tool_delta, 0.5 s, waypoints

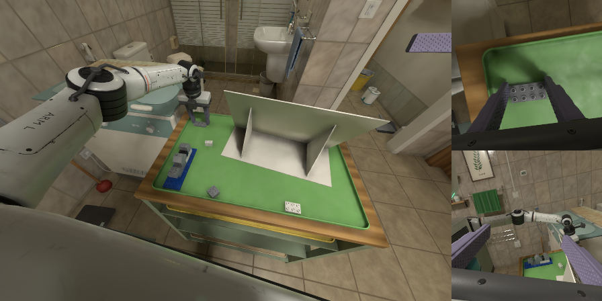R 294 51 223, -97 7 23, 24 34 91, 128. L -124 479 591, 3 98 18, 98 0 -20, 63. Base. Head 15 50. Camera 499, 0 77 64, 100 0 0

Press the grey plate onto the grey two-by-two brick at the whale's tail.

R500500500500500500500 L473499459501498491490 B500500500
